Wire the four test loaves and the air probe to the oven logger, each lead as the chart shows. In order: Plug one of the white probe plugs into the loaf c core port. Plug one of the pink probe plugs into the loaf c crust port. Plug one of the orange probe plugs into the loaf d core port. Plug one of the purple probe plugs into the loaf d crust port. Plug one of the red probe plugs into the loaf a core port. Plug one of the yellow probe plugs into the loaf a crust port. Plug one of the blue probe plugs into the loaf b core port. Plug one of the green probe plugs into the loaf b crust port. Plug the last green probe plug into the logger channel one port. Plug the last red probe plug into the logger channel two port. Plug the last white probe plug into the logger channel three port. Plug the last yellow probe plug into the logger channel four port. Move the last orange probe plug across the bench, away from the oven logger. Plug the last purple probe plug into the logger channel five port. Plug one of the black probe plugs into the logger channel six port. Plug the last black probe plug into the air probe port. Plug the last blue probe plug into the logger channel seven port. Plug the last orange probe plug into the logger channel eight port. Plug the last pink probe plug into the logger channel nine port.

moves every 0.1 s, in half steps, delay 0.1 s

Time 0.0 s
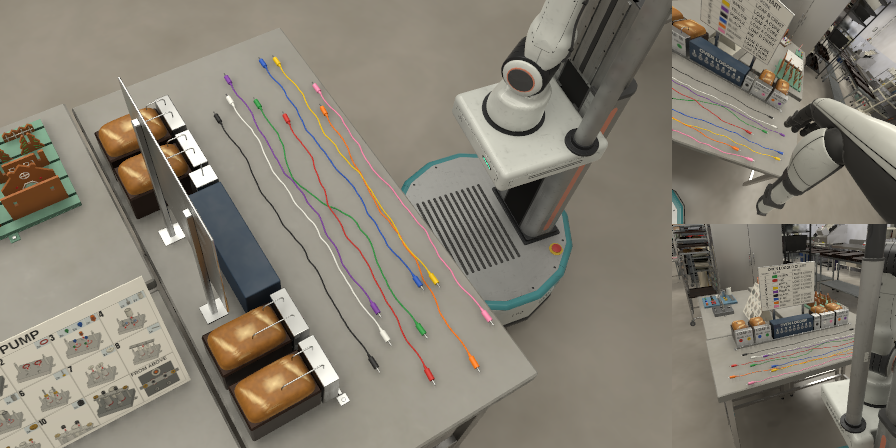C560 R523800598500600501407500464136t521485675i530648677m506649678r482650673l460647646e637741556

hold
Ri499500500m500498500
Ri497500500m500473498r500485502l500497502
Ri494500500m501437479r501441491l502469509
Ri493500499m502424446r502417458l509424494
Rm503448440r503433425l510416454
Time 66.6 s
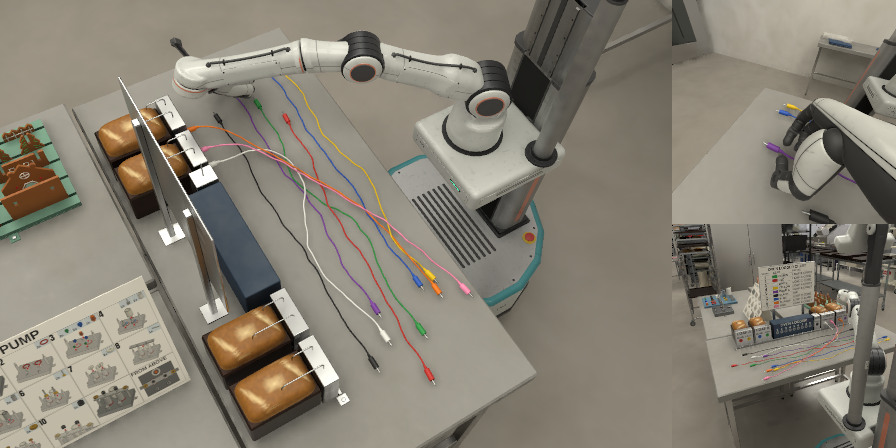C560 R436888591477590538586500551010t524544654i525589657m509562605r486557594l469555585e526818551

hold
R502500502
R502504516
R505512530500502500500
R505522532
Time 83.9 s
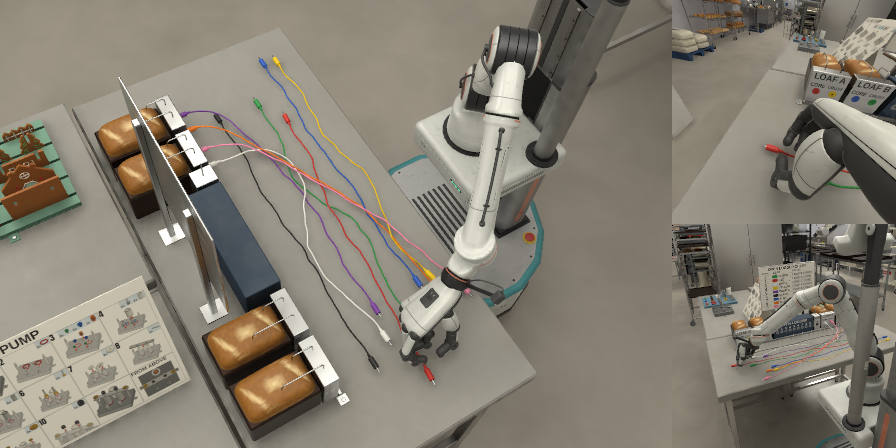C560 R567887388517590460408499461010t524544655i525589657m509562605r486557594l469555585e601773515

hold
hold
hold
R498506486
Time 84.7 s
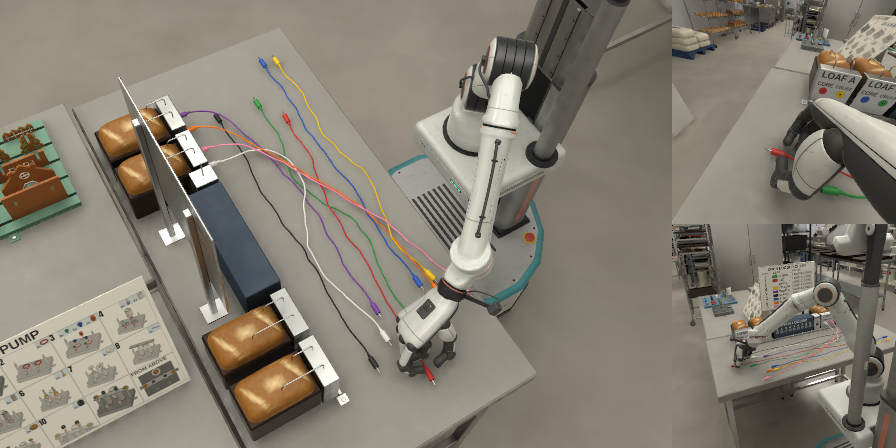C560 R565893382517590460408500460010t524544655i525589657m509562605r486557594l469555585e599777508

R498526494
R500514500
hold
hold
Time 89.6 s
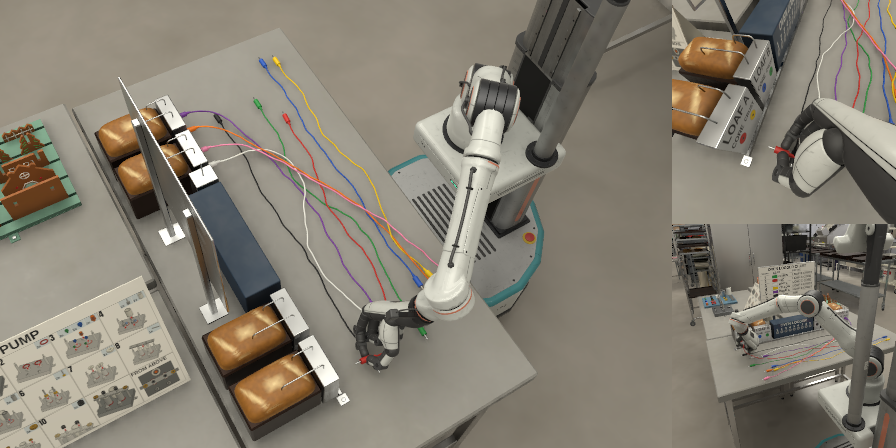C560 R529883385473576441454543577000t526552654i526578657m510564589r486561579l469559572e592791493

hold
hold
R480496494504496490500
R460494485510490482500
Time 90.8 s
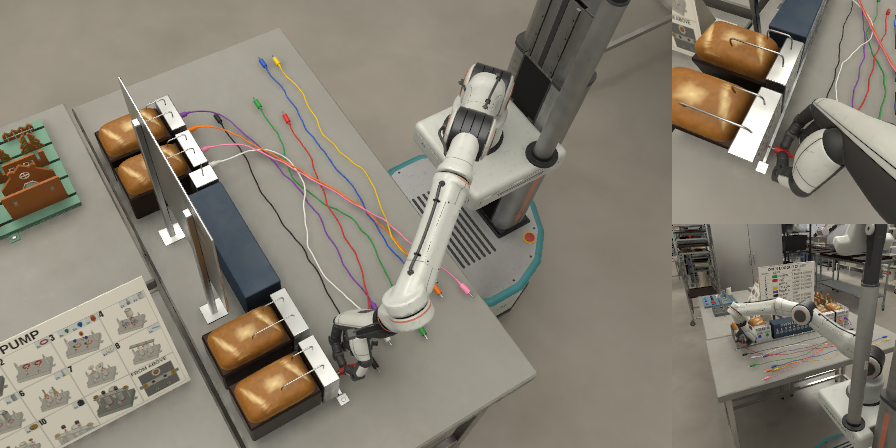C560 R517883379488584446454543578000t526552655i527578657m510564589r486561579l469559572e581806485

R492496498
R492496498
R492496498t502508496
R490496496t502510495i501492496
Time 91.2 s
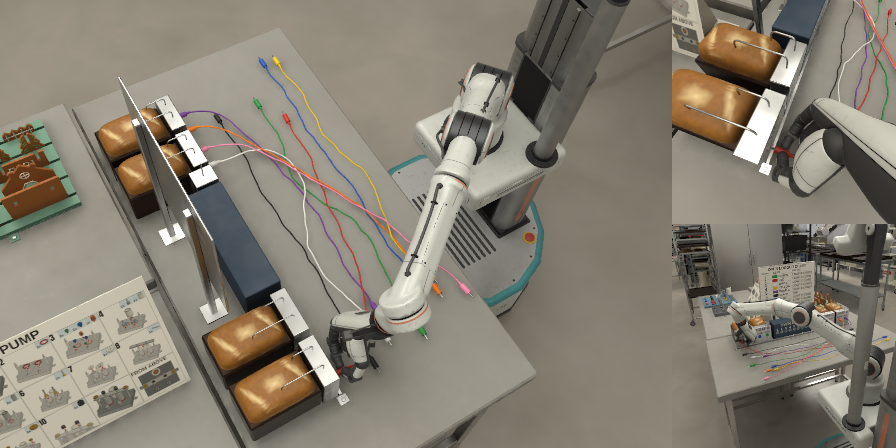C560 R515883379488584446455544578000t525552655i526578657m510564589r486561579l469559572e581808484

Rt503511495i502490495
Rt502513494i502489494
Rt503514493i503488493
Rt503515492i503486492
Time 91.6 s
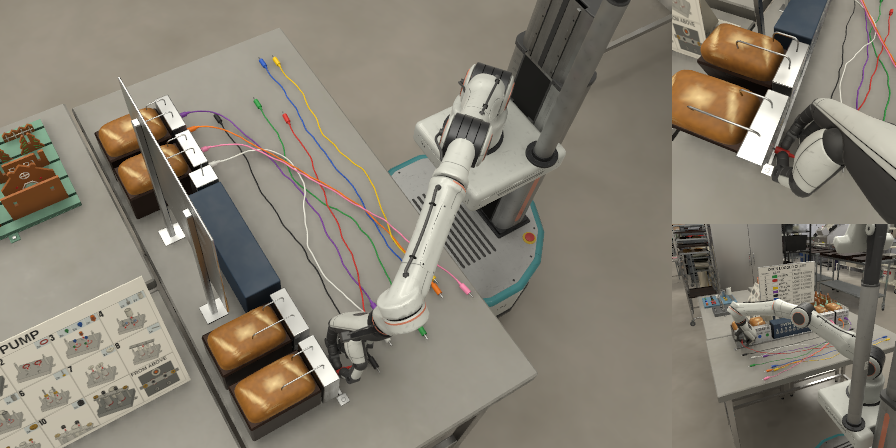C560 R514883378488584446455544578000t525552654i526578657m510564589r486561579l469559572e580809484

Rt502512494i502489494
R498496502t500504498i500496498
R502496502t499499500i499500500
R510498506498504504500t500498500i499501500
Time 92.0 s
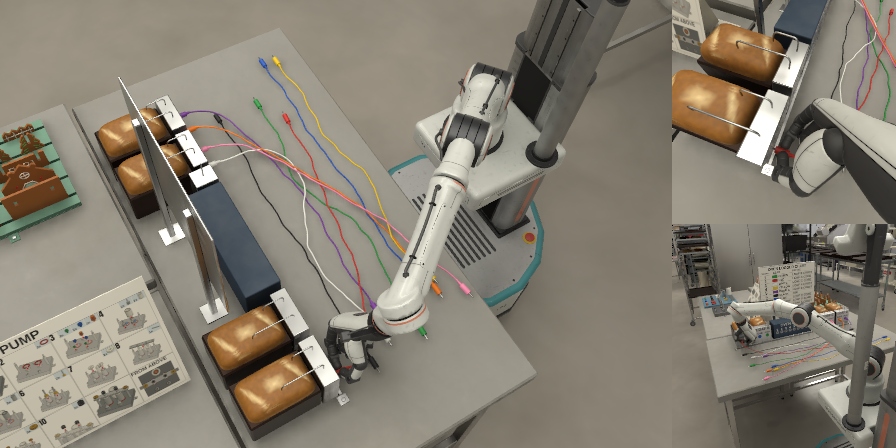C560 R514883378488583446455544578000t525552655i526579657m510564589r486561579l469559572e580808484

R518502508496508506500t500498500i499502500
R522506510496510508500t500497500i500503500
R520506508496510508500t500494500i499507499m500499503r500499502l500499502
R512502506t499494500i499508499m500499508
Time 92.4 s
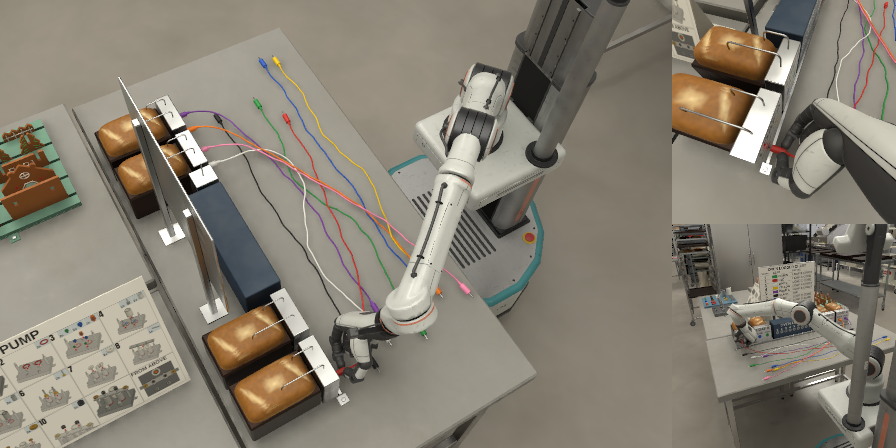C560 R518884379480581445457544579005t525548655i525583657m510564590r486561580l469559573e584803486

Rt499497500i499504500m499499508r500497508l501497507
Rt500501500m499500509r500498505l501499504
Rt500502500i500499500m499499508r500496506l501498508
Rm500498506r500497505
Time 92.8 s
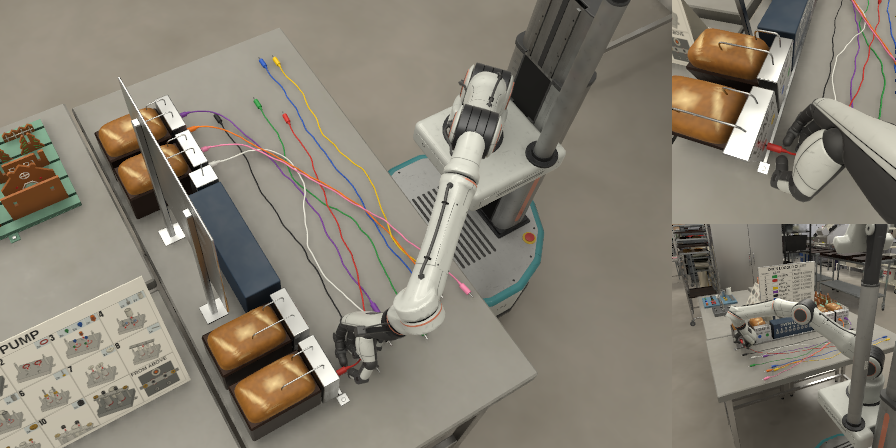C560 R518884379479581445458544579009t524545655i525588657m509563600r486558586l469557578e584803486

Rm500500503l501499505
Ri500499500m500501502r500500503
R502498502t500502500i500497500m500501502r500502503
Rt500504500i501495500
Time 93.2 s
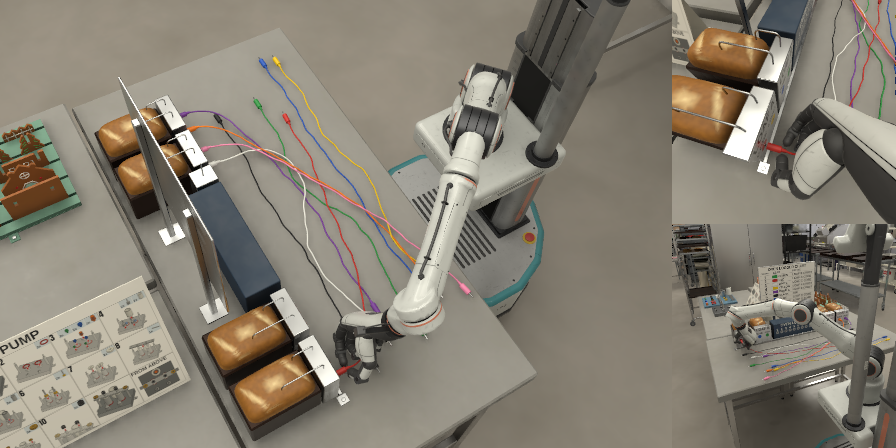C560 R518884379480581445458544579007t525546655i525588657m509562604r486556592l470555584e584803486

Rt500504500i501495500
Rt500504500i501495500
Ri500495500
Rt500503500i500495500
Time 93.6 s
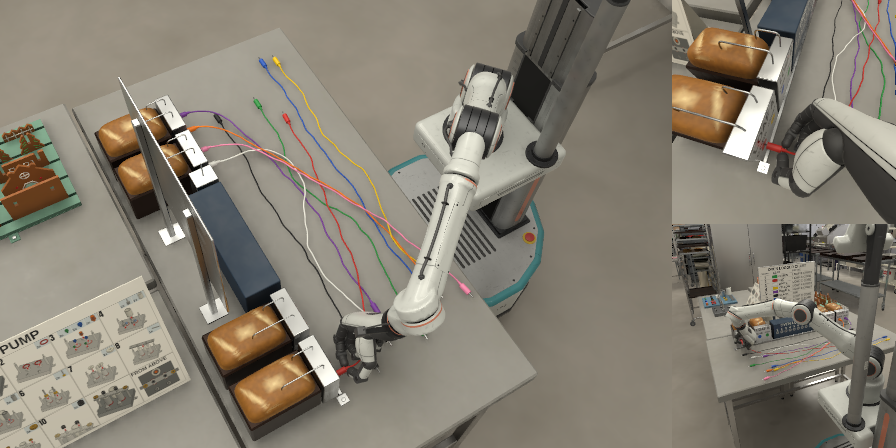C560 R518884379480581445458544579000t525551655i526582657m509562605r486557594l470555584e584803486

Rt500503500i500499500
Rt500500499i500498499
Rt500504498i501494497m500500498r500500498l500500499
Rt501508496i502490495m500499495r500500496l501500496
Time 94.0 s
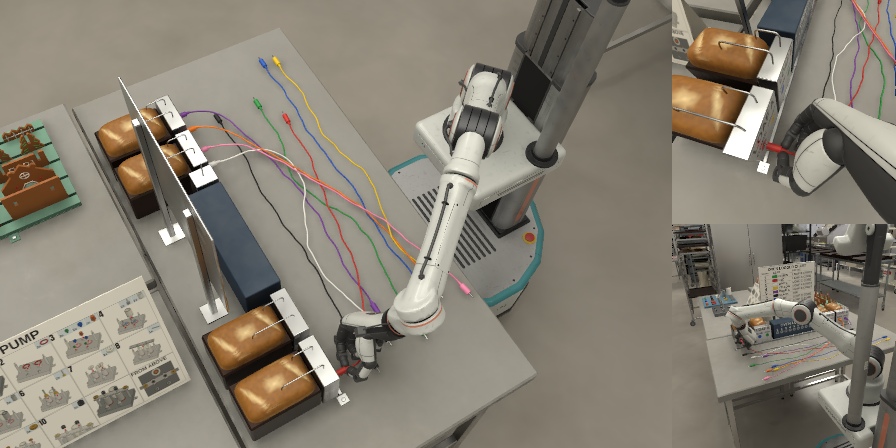C560 R518884379480581445458544579000t524552655i526580657m509562605r486557594l470555584e584803486

Rt501510495i502489494r500500496l501501496
R496496500t502511495i502489494m500500495r500500496l501501496
R494496498t502512495i502488494m500500495r500500496l501501496
R490494498t502513494i503487493m500500496r500501496
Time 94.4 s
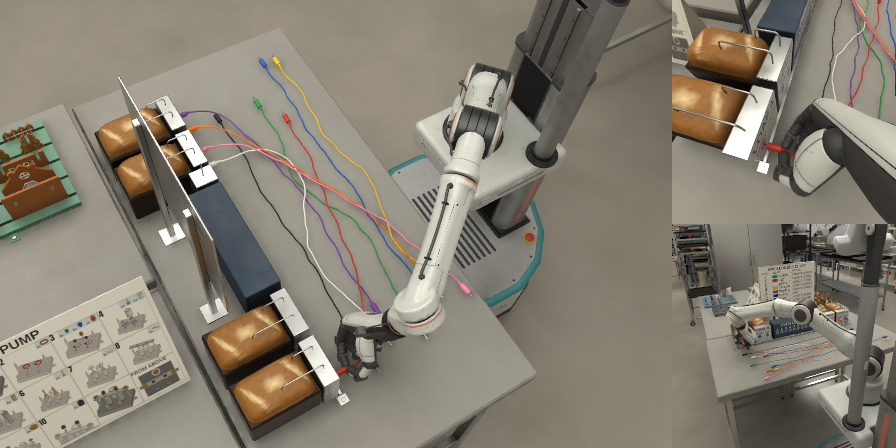C560 R518884379480581445458544580000t524555654i526577656m509561598r486557587l470557579e584804486

R488494496i503486493m500500496r500501496l500501497
R486494496m500500496r500501496l500501497
R484492492498500502500t502513494m500500496r499501496l500501497
R486492492m500501496r499501497l500501497
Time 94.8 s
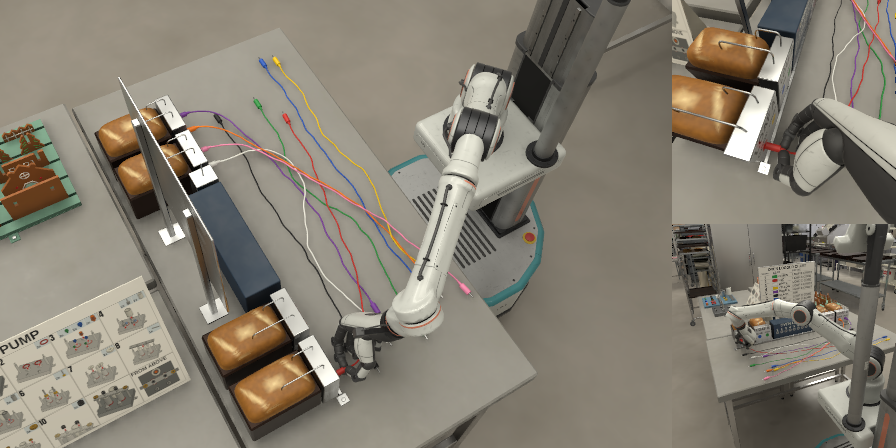C560 R517884379479581445459544580000t524555654i529577656m509561593r486558583l470558575e584805485

R484492492
R488492496m500502498r500502498l500501499
R494492498
R498494500
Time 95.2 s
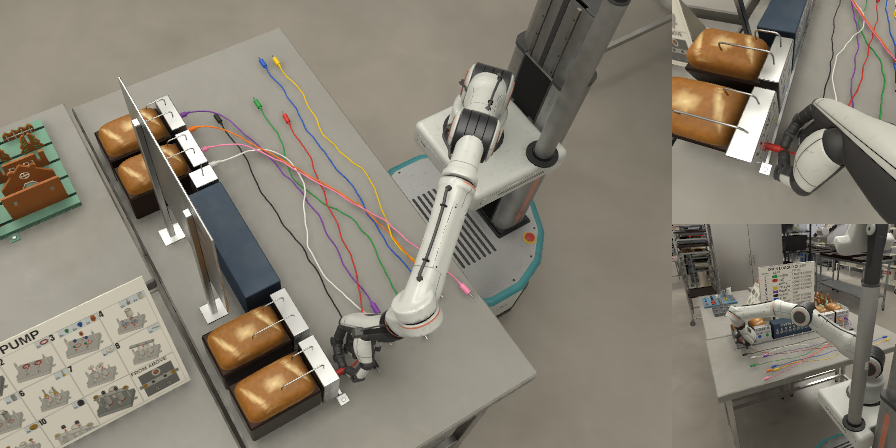C560 R517884379479581445459544580000t524555654i529577656m509564589r486560580l469559573e584805485

R500494502
hold
hold
hold
Rt501512494i500487493m500500501r499501500
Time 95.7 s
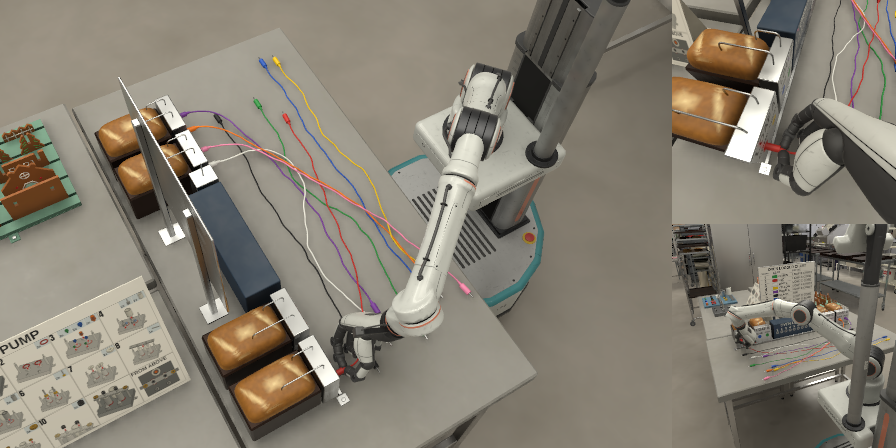C560 R517884379479581445459544580000t525555654i529577656m509564589r486560580l469559573e584804485

Rt500503497i499496496m500499507r500498503l501498505
Rt500493501i499508500m500497511r500498507l502496507
Rt500490502i498512501m500499508r500498512l501498506
Rt500489502i498512501r500499509l500499503
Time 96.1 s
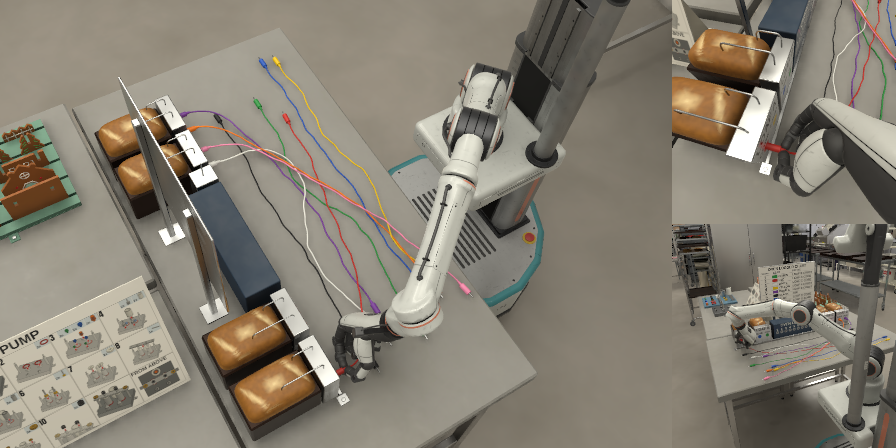C560 R517884379479581445458544580000t524552654i527581655m509561598r486558586l470556578e584804485

R500498502t500495500i498506501m500500503r500499506l500500502
Ri500501500m500500503l500500502
Ri500499500m500500503r500500501l500500502
R502494506m499500503l500500503
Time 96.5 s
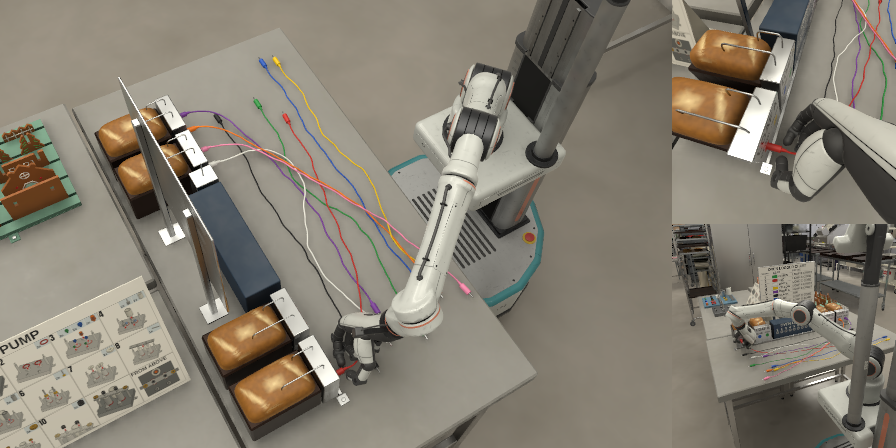C560 R517884379479581445458544580010t524544655i525590657m509562602r486557594l469556582e584804485

R504480514m499500503
R508464524i500499500l501500502
R521450536m500501501
R533444541
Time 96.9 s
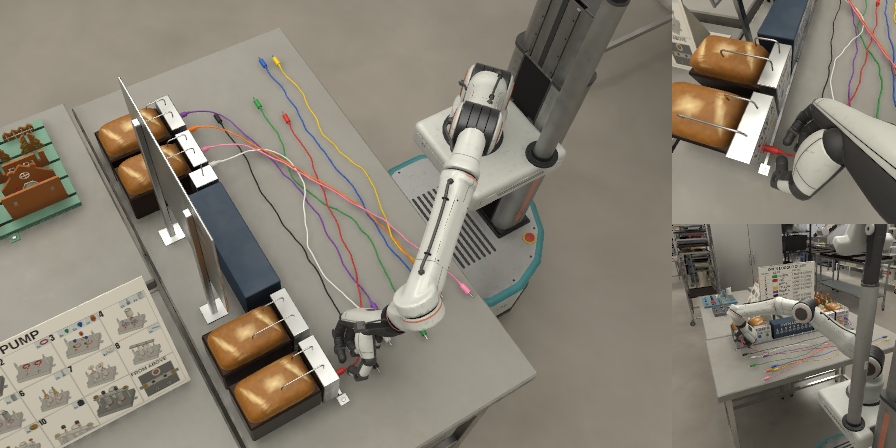C560 R518879382479580444458544579010t524544655i525589657m509561605r486557594l470556584e586797490

R549440543
R561440545
R561446539
R555456533
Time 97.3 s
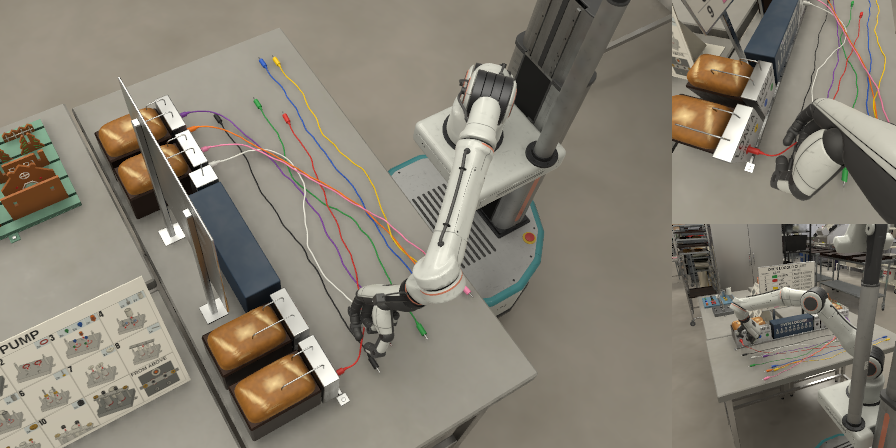C560 R529866391479580444458544579010t524544655i525589657m509562605r486557594l470556584e592784501

R545466527
R532476521
R518486512
hold
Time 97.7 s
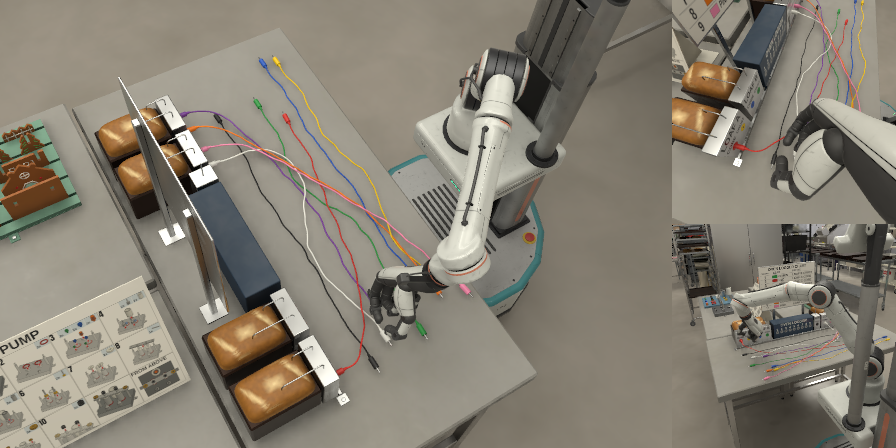C560 R538860396479580444458544579010t524544655i525589657m509562605r486557594l470556584e596779506

hold
B500501500
B497506500
B493516500
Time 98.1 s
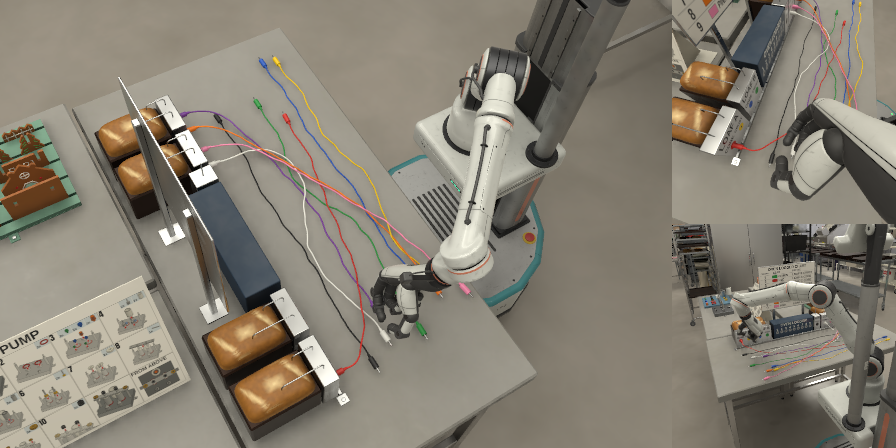C560 R538860396479580445458544580010t524544655i525589657m509562605r486557594l470556584e597779505

B488527500
B483537500
B479545500
B476551501
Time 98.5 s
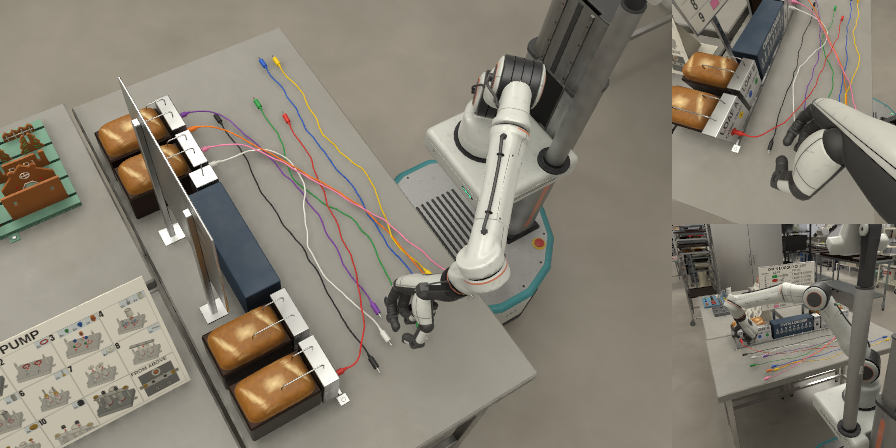C560 R553860386479580444458544579010t524544655i525589657m509562605r486557594l470556584e610779495

B475556501
B475557500
B474556500
B475554500
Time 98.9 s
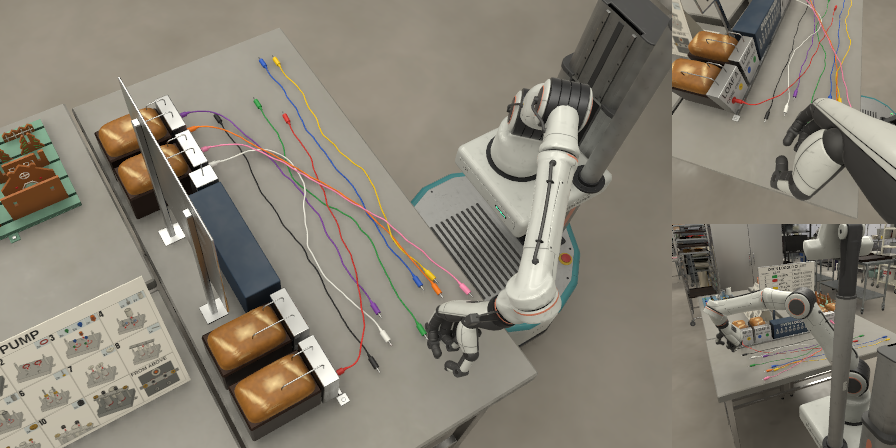C560 R575860370479581445458544580010t524544655i525589657m509562605r486557594l470556584e633779479

B478548500
B482541500
B486532500
B490521500
